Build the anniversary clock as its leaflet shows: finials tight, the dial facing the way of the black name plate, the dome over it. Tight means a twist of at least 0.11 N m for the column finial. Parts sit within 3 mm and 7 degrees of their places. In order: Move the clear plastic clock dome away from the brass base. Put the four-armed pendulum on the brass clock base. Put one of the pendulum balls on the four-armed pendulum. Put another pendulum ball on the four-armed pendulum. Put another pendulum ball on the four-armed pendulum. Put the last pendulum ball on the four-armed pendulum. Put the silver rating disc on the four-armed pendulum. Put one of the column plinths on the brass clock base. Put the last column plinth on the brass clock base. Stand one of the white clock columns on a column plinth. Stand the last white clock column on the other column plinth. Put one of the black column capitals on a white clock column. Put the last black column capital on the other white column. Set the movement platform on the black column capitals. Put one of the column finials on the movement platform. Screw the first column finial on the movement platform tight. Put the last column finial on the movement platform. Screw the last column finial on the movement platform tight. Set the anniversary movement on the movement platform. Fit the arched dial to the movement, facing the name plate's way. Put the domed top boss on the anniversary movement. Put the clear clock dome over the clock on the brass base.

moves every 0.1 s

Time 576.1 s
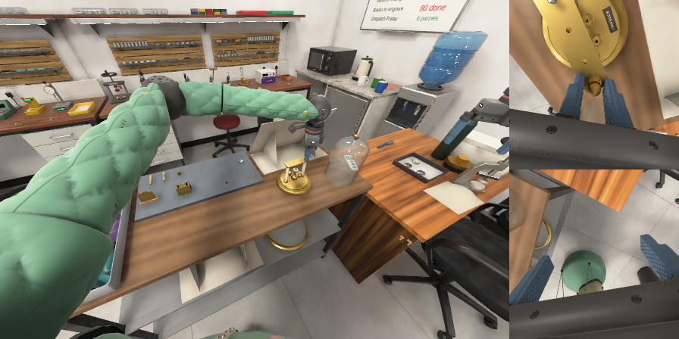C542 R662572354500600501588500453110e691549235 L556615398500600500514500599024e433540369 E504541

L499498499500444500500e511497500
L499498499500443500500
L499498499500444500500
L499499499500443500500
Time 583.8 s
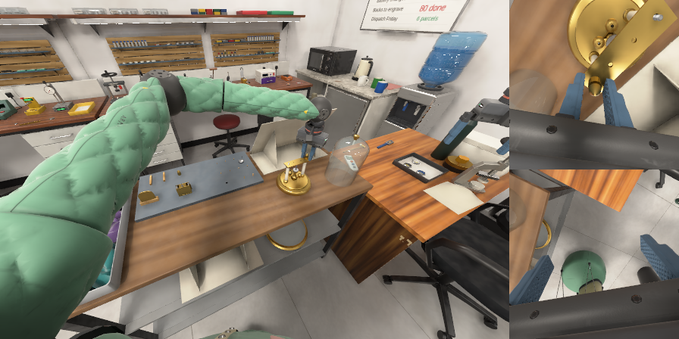C541 R662572354500600501588500453110e691549235 L556615398500600500423500564024e434536369 E504541

L499498499500443500500
L499498499500444500500e510495499
L499498499500443500500
L498498499501444500500
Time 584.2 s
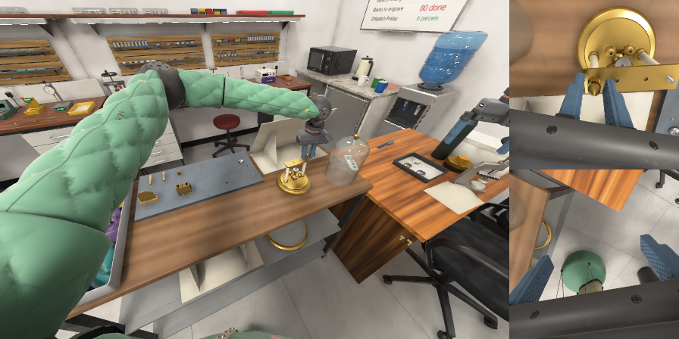C542 R662572354500600501588500453110e691549235 L556615398500600500403500477024e435531368 E504541

L499498499500443500500
L499498499500445500500
L499499499500452500500e511495499
L499498499500462500476
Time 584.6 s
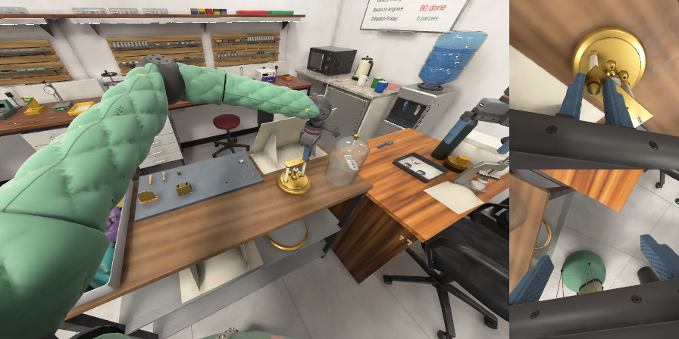C542 R662572354500600501588500453110e691549235 L556615398500600500446500416024e436527367 E504541

L499498499500475500500
L498499499500487500500
L499499498500495500500
hold
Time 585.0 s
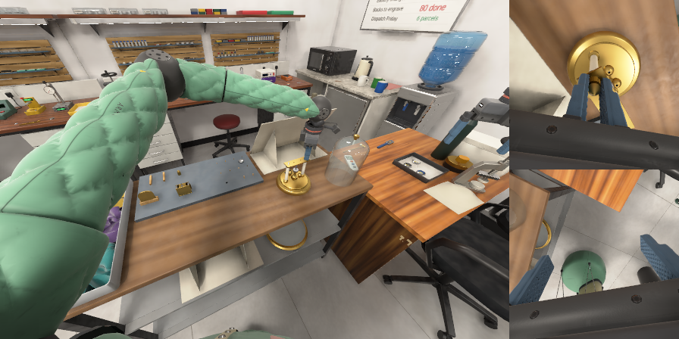C541 R662572354500600501588500453110e691549235 L556615398500600500469500405015e437525367 E504541

hold
hold
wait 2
L499499498500515500500
L499499498500531500500
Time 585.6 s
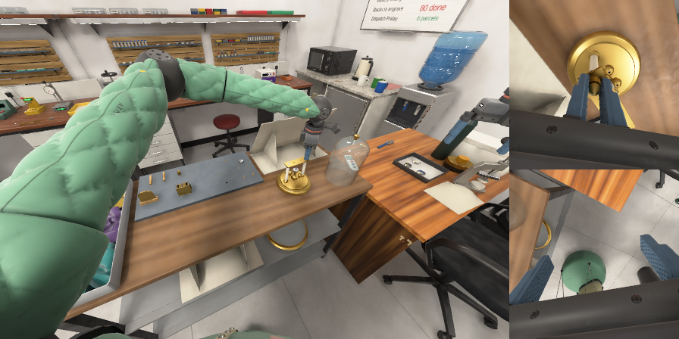C542 R662572354500600501588500453110e691549235 L556615398500600500462500407015e437526367 E504541

L499499498500545500500
L499499499500552500500
L499499499500557499500
L499499499500558499500
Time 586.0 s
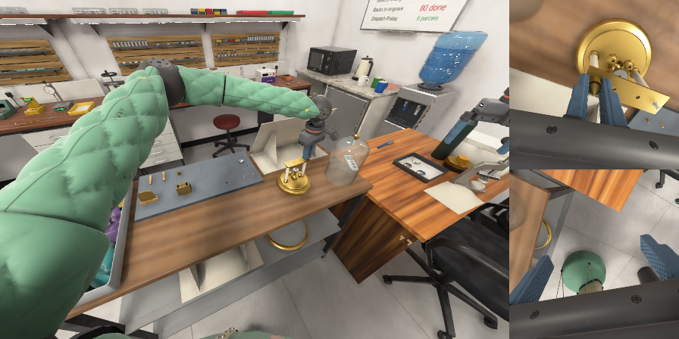C542 R662572354500600501588500453110e691549234 L556615398500600500411500454015e435530368 E504541

L499499499500557500500e505514502
L499499499500557500500
L499499499500556500500
L499499499500557500500
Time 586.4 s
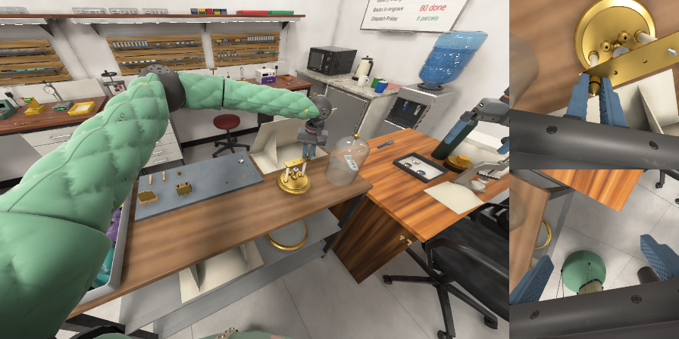C541 R662572354500600501588500453110e691549235 L556614398500600500406500534015e435534368 E504541

L499499499500557500500
L499499499500558500500
L499499499500558500500e505510501
L499498498500557500500
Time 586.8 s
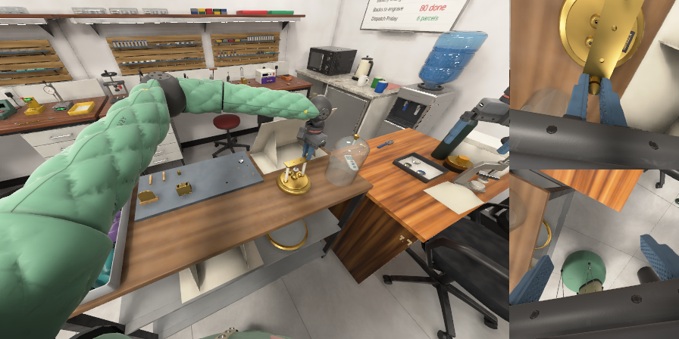C542 R662572354500600501588500453110e691549235 L556614398500600500461500592015e434537369 E504541

L499498498500556500500
L499498498499556500500
L499498498499556500500
L499498498500556500500
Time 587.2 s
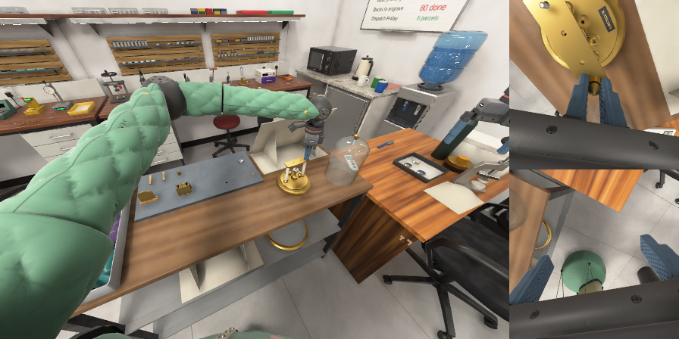C542 R662572354500600501588500453110e691549234 L556615398500600500541500591015e433540369 E504541

L499498498500556500500
L499498498500557500500e508508501
L499498498499556500500
L499498498499556500500
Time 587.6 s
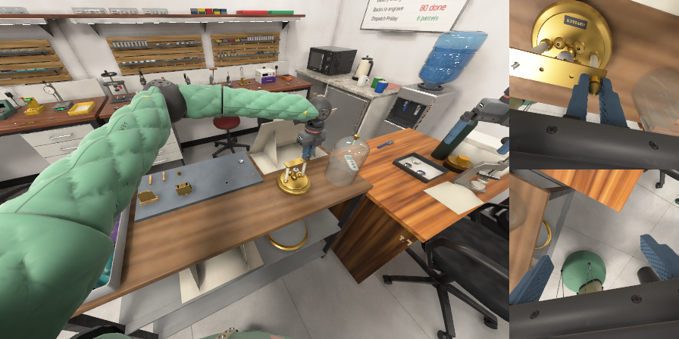C542 R662572354500600501588500453110e691549234 L556615398500600500594500533015e433542369 E504541

L499498498500557500500
L499498498500557500500
L499498498500556500500
L499498498500554500500e509507501
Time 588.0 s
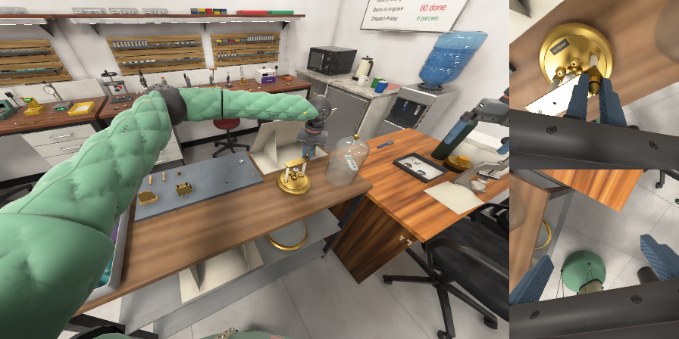C542 R662572354500600501588500453110e691549234 L556615398500600501589500454015e432545369 E504541

L499498498500549500500
L499498498500538500514
L499498498500525500509
L499498498500513500500
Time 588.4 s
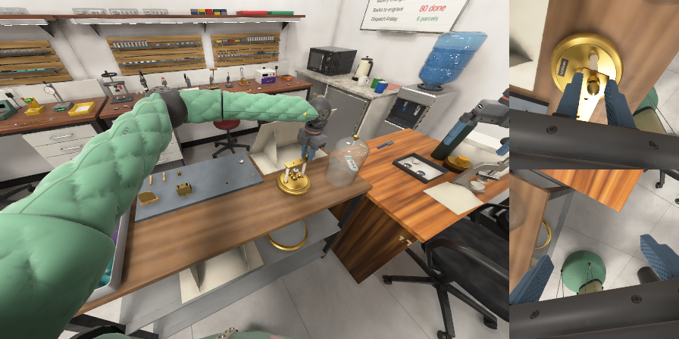C542 R662573354500600501588500453110e691549234 L556615398500600500550500413029e432546370 E504541

hold
hold
L499499500500500500500
hold
